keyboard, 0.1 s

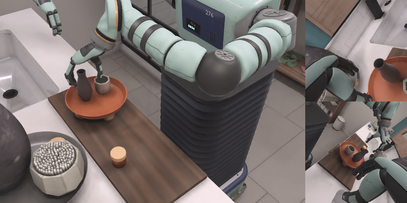R -318 500 894, 0 100 0, 55 0 -83, 40, tips 13 13 104, 18 66 105, 3 66 105. L -177 519 655, -1 100 0, 94 1 35, 56, tips 12 -5 105, 17 -73 106, 3 -74 106. Base. Camera 696, 0 68 74, 100 0 0

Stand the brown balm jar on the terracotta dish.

L> d11 f2 s20
